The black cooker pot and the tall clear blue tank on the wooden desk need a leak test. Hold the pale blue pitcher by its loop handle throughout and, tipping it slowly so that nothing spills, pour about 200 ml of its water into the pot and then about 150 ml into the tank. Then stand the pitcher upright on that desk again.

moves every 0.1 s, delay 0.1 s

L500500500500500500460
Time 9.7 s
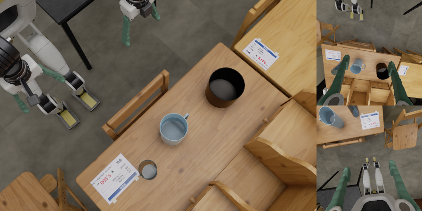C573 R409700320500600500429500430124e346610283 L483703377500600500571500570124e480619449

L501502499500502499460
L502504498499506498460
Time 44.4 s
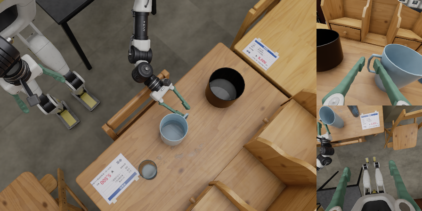C573 R409700320500600500429500430124e346610283 L527793331573539443438501422028e482725443

L489495509
L492496507
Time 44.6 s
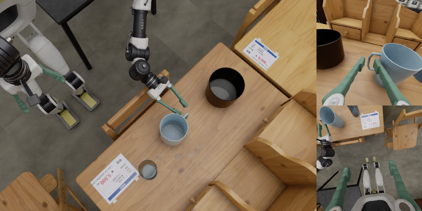C573 R409700320500600500429500430124e346610283 L524792333572539443438501422028e482725445

L494498505
L496499503
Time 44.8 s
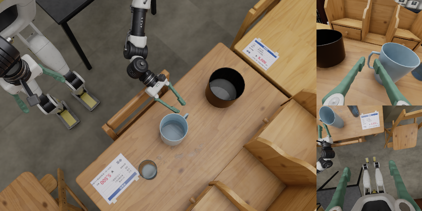C573 R409700320500600500429500430124e346610283 L522791335572539443438501422028e482724446

L498499501
hold
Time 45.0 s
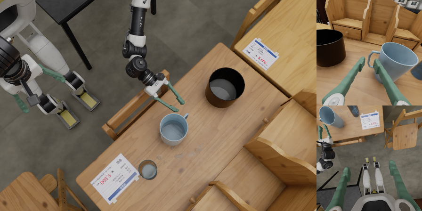C573 R409700320500600500429500430124e346610283 L521791335573539443438501422028e482724446

hold
hold
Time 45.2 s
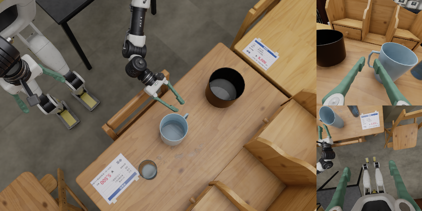C573 R409700320500600500429500430124e346610283 L521791335573539443438501422028e482724446

hold
hold
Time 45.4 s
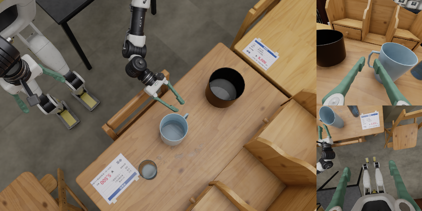C573 R409700320500600500429500430124e346610283 L521791335573539443438501422028e482724446

L500501499
hold
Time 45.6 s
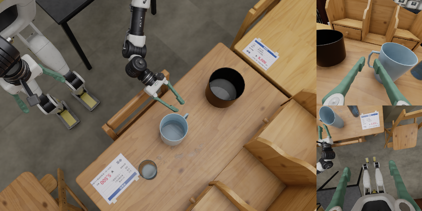C573 R409700320500600500429500430124e346610283 L521791335573539443438501422028e482724446

hold
hold
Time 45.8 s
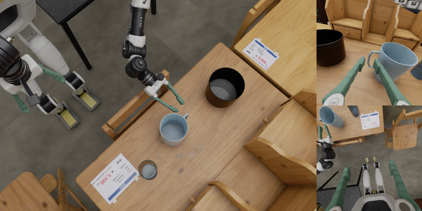C573 R409700320500600500429500430124e346610283 L521791335573539443438501422028e482724446

L499495503500500500528
L498489507
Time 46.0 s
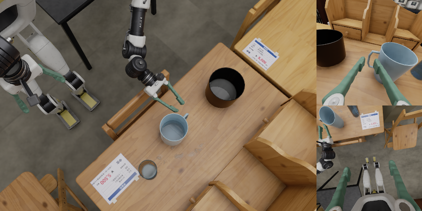C573 R409700320500600500429500430124e346610283 L521791335573539443438501422028e482724446

L497481511
L496476514e508485515
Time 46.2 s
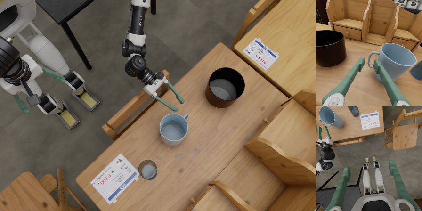C573 R409700320500600500429500430124e346610283 L520789336573539443438501422030e483723448

L496474514
L496475513
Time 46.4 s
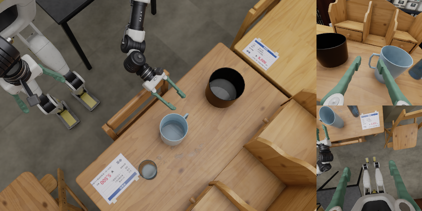C573 R409700320500600500429500430124e346610283 L519784339573539443438501422056e484720451

L497480510
L498487507
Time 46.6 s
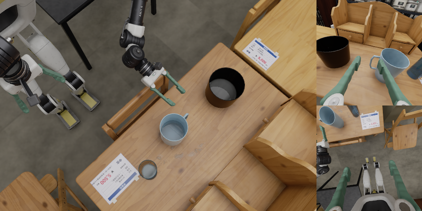C573 R409700320500600500429500430124e346610283 L518778342572539443438501422056e485717455

L499494503
L501498501
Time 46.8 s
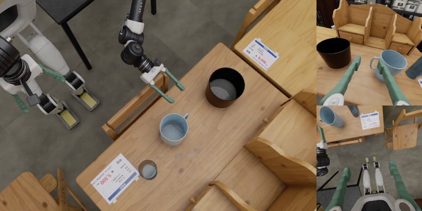C573 R409700320500600500429500430124e346610283 L518775344572539443438501422056e486716457

hold
L500500500
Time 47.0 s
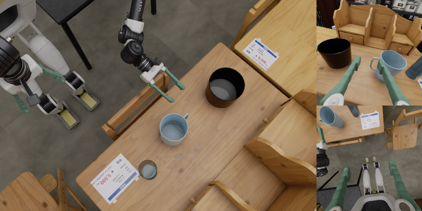C573 R409700320500600500429500430124e346610283 L518775344573539443438501422056e486715457

hold
hold
